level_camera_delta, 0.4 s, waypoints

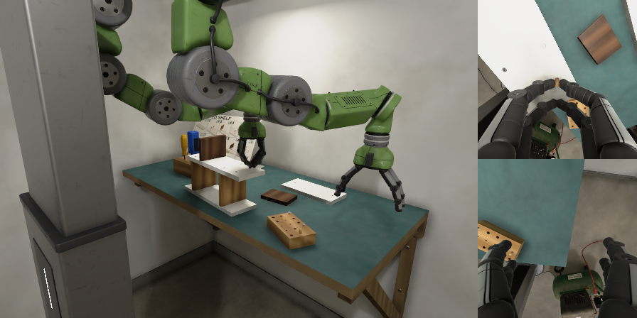R 353 332 767, 0 100 1, 79 0 -61, 126, tips 18 -79 144, 18 79 144, -18 79 143, -18 -79 144. L 45 315 1036, 0 100 0, 99 0 15, 3, tips 18 9 147, 18 -10 147, -18 -6 146, -18 6 146. Base. Camera 503, 0 28 96, 100 0 0

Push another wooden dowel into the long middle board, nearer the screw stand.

R500500500500500500500t500500500i500500500m500500500r500499500 L500501500500500500506t500504500i500497500m500497500r500503500 B500500500
